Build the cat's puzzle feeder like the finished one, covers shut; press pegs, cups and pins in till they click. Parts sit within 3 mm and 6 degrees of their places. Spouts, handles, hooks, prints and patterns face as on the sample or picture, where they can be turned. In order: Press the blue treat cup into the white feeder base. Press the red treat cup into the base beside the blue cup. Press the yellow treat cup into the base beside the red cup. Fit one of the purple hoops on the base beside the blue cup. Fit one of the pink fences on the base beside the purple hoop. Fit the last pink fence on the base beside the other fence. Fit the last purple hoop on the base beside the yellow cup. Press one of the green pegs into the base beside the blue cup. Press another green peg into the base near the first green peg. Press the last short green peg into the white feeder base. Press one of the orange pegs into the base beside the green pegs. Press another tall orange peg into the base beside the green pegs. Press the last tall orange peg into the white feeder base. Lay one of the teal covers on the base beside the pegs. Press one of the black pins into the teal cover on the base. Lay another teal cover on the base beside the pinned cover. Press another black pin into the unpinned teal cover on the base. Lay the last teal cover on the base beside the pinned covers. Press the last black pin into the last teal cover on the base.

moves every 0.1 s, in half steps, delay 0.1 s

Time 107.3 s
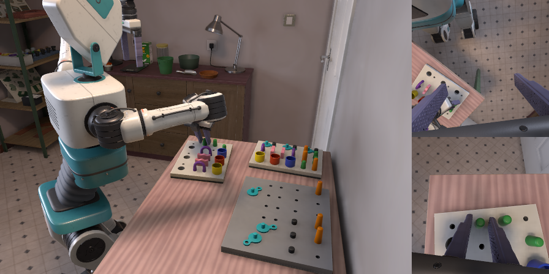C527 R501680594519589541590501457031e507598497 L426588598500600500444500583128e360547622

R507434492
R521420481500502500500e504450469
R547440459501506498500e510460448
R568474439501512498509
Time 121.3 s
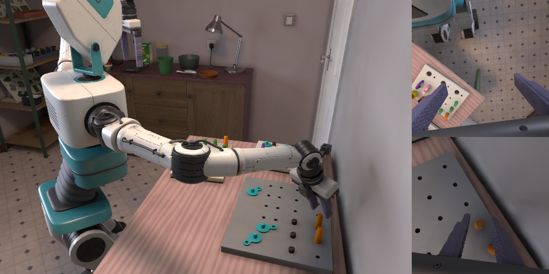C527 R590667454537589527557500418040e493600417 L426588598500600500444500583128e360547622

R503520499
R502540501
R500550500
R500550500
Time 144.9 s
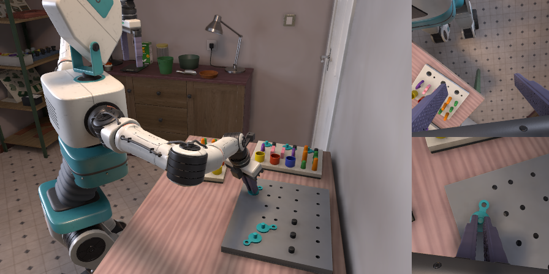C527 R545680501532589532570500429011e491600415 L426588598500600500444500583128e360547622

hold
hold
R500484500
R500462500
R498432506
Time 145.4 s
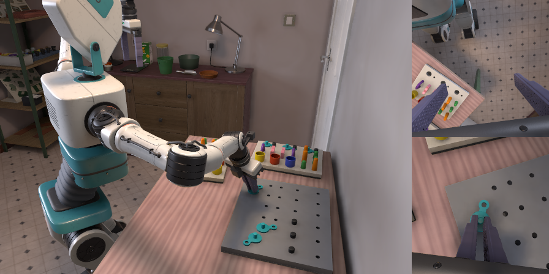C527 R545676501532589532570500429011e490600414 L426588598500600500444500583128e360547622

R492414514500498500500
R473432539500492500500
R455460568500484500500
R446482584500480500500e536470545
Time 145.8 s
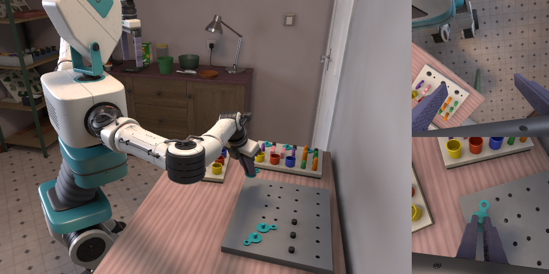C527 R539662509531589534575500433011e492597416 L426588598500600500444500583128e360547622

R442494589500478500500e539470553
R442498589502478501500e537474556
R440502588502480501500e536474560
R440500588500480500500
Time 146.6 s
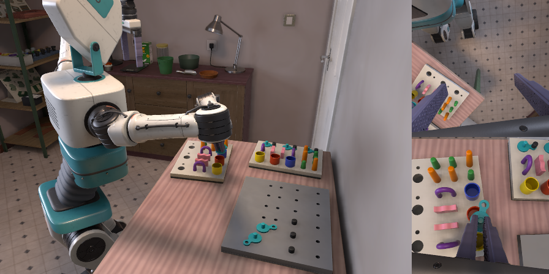C527 R515661546519589541591500458011e506587442 L426588598500600500444500583128e360547622

R440498588500478500500
R441500586500480500500
R441500586502480501500
R443500587502480501500e499496586
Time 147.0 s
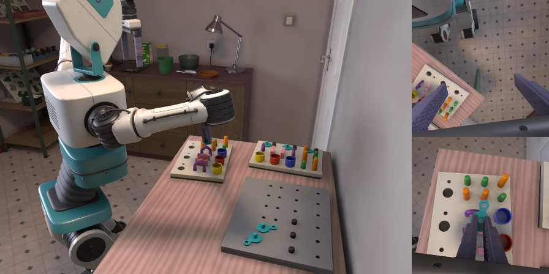C527 R501662565513589543596500472011e510584463 L426588598500600500444500583128e360547622

R443500587502480501500e493498590
R444510585502478501500e490506587
R447526576502480501500
R467554549503488499500
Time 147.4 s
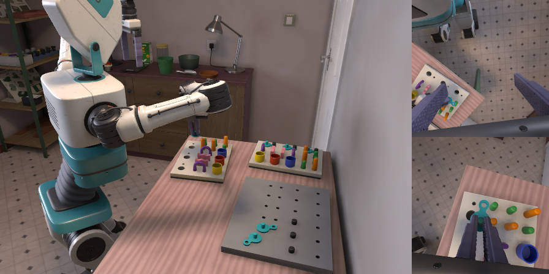C527 R487664586504589545599501490011e508585487 L426588598500600500444500583128e360547622

R486572523
R497564507
R499544502500500500500
R501522498
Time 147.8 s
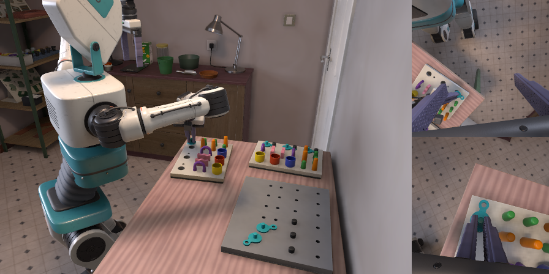C527 R486677589504589546600500492011e508592492 L426588598500600500444500583128e360547622

hold
R501500498
hold
R502502501
R503508499
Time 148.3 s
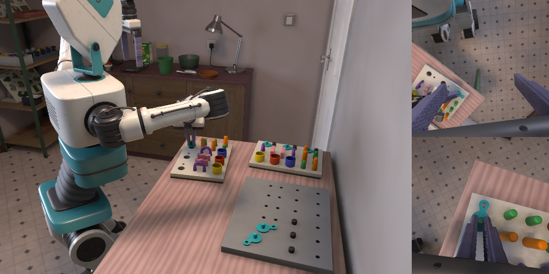C527 R485678589504589545600500492011e508593492 L426588598500600500444500583128e360547622

R503514499
R503510499
hold
hold
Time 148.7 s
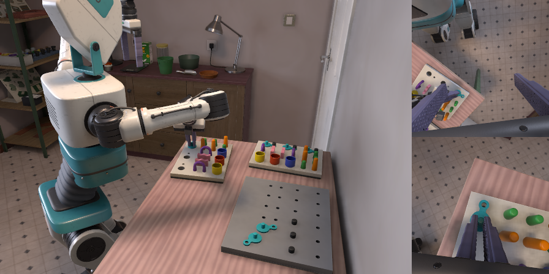C527 R486680589504589546600500492011e508594492 L426588598500600500444500583128e360547622

R500500500500500500513
hold
hold
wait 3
R500490500
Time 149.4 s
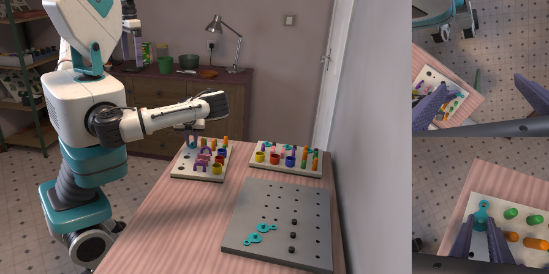C527 R486680589504589546600500492024e508594492 L426588598500600500444500583128e360547622

R500470500
R503442493e500466485
R511418483e500450470
R525426460
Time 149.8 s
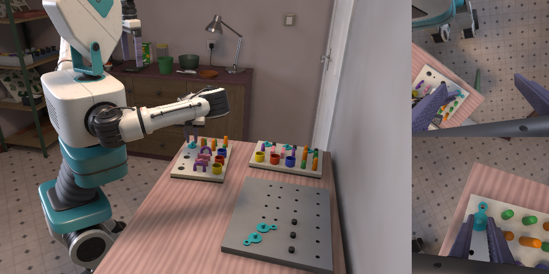C527 R486673589504589546600500492024e508591490 L426588598500600500444500583128e360547622

R545460432499502502500
R558488416499504502512
R563500409500504500500
R561504408498504499500e501506399
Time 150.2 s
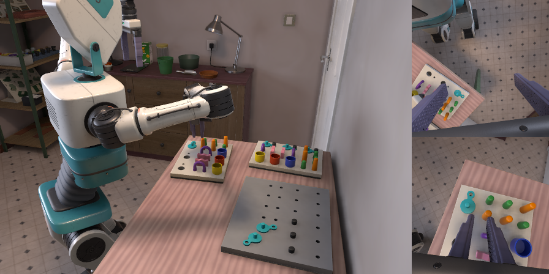C527 R495663575504589546599500490024e510586473 L426588598500600500444500583128e360547622

R561504408498504499500e493506402
R561504410500504500500e486510403
R561504408500504500500
R561504408497504501500
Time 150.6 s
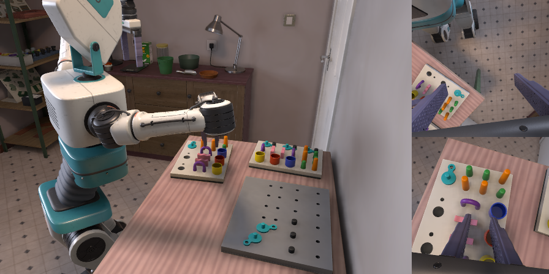C527 R511664552506589546599500487036e507589445 L426588598500600500444500583128e360547622

R561504408498504499500
R561506408498504499500
R561504410498504499500
R562504411498504499500
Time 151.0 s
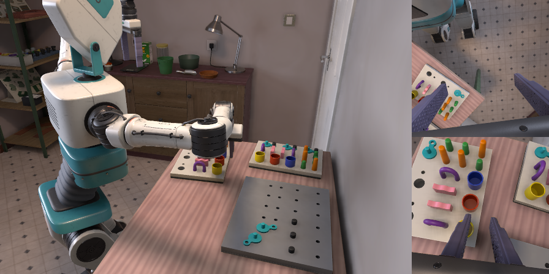C527 R522665534507589545599500484036e502593431 L426588598500600500444500583128e360547622

R563504409500504500500
R561504408500504500500
R561502408498504499500
R561504408498504499500
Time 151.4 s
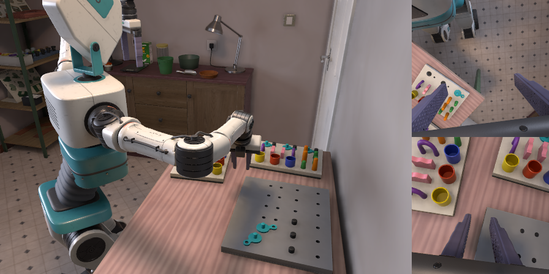C527 R538665512509589545598500481036e492599416 L426588598500600500444500583128e360547622

R561504408500504500500
R563502409500504500500
R561504408498504499500
R561504410498504499500
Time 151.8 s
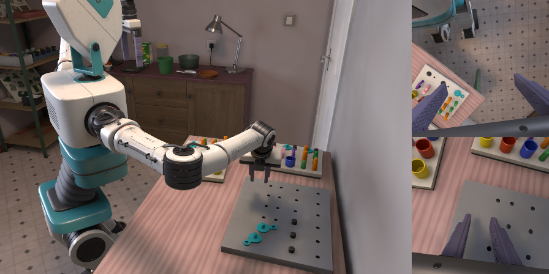C527 R550666494510589545598500478036e488601412 L426588598500600500444500583128e360547622

R562504411498504499500e499496502
R561504410498504499500e505494509
R561504410500504500500e512494513
R553502422500504500500
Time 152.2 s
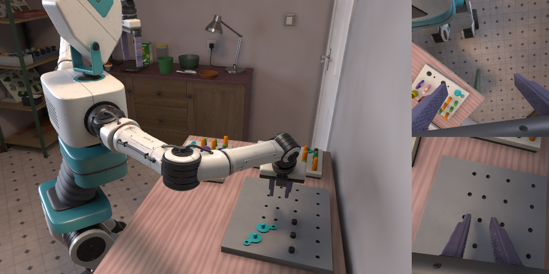C527 R565667471511589545597500475036e489601413 L426588598500600500444500583128e360547622

R541502443498504499500
R523502466
R511500485
hold
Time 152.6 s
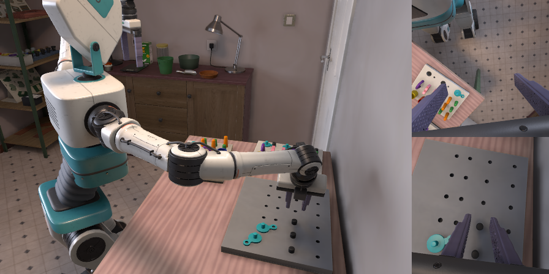C527 R572667460512589544596501474036e491600415 L426588598500600500444500583128e360547622

hold
hold
R499520502
R499542502
R499554502
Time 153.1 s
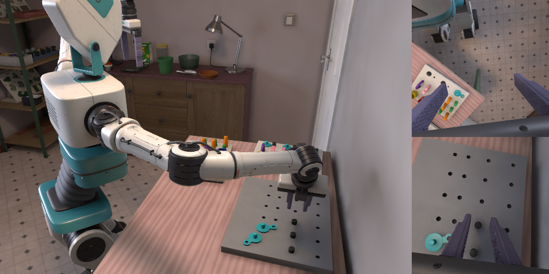C527 R573670460512589544596500474036e492601415 L426588598500600500444500583128e360547622

R500556500
R500546500
R500532500
R500516500
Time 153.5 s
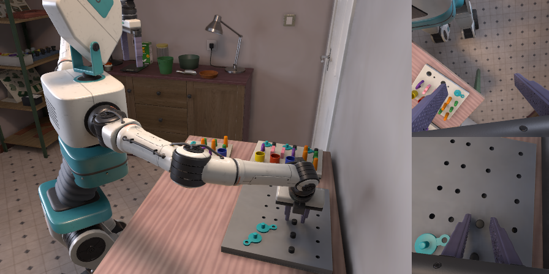C527 R572680460512589544596500473036e493603417 L426588598500600500444500583128e360547622

hold
R500504500500500500464
hold
hold
hold
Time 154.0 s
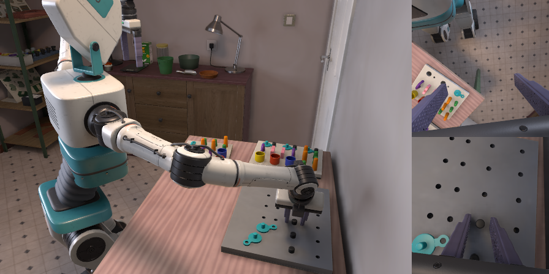C527 R572681460512589544596500473028e493603417 L426588598500600500444500583128e360547622

hold
hold
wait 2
R500484500
R500462500
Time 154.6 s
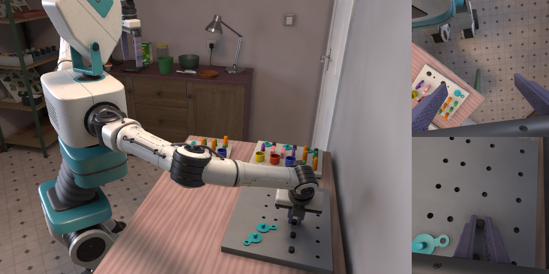C527 R572681460512589544596500473016e493603417 L426588598500600500444500583128e360547622

R499430502
R498410506
R483414525500498500500
R468434552500496500500
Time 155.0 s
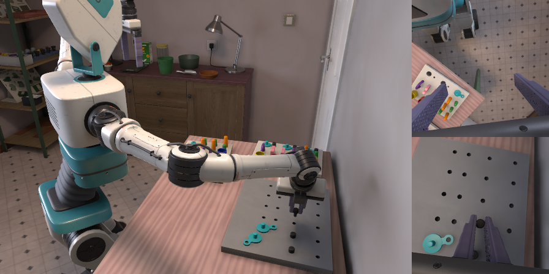C527 R572668461512589544596500473016e491601415 L426588598500600500444500583128e360547622

R455464572500494500500
R448488585499492502500
R446498590501492503500
R444502589502494501500e501492503 Le498500499
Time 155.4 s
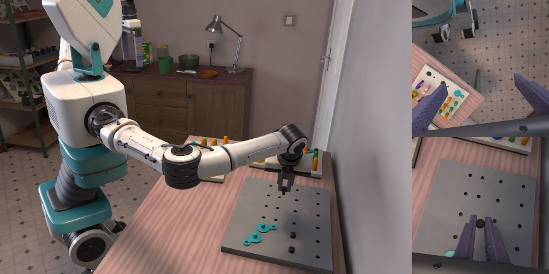C527 R563658475511589544597499477016e489600412 L426588598500600500444500583128e360547622

R444500589502494501500
R444498589502492501500
R444502589500492500500
R446500588500494500500
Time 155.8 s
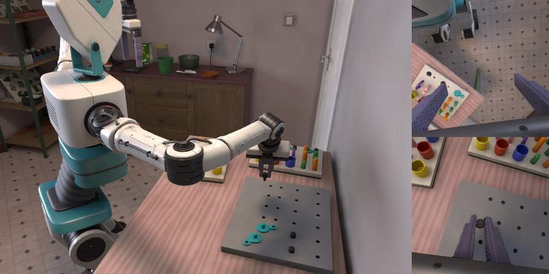C527 R549659498508589545599500483016e491598415 L426588598500600500444500583128e360547622

R445498588502494501500
R444500589502494501500e527484535
R444500589500492500500e530476543
R445500588500492500500e530476547
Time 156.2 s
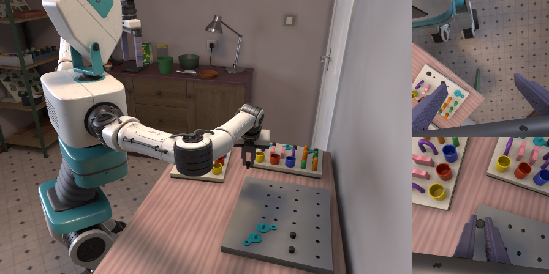C527 R537659518506589545599500487016e497594423 L426588598500600500444500583128e360547622

R446500588502494501500
R446498588502494501500
R444498589502494501500
R444500589500494500500
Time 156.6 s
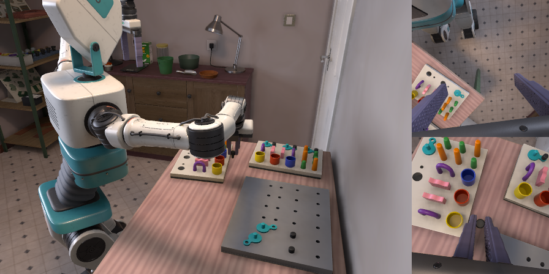C527 R526659535504589545600500492016e503591433 L426588598500600500444500583128e360547622

R444500589500492500500e526478580
R446500588502492501500e520474584
R446498588502494501500e516482582
R445500588501494498500e512488587
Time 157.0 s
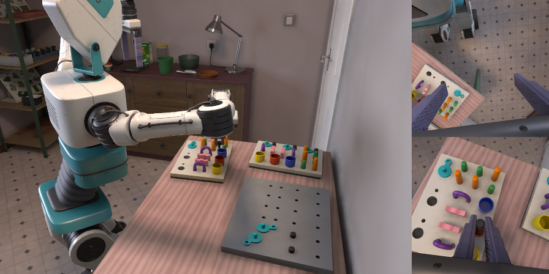C527 R512659557501589545600500498016e509585455 L426588598500600500444500583128e360547622

R444500589501494498500e506488591
R446498588502494501500e500490591
R445498588502492501500
R445500588502492501500
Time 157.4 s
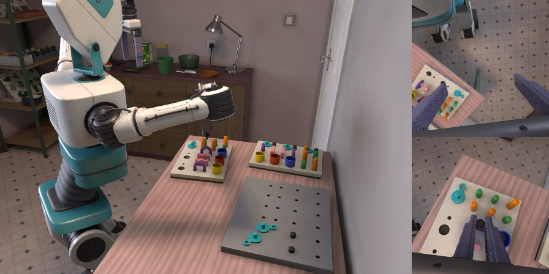C527 R500659577499589545600500503016e509583476 L426588598500600500444500583128e360547622

R446508588502494501500
R451518582501494498500
R464546556
R481568531
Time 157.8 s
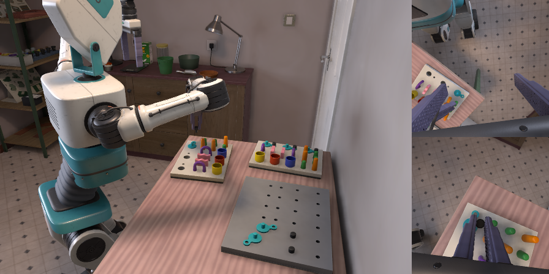C527 R490661594497589545600500507016e507585491 L426588598500600500444500583128e360547622

R495564511502500501500
R499544502e501520509
R500522500e500502500
hold
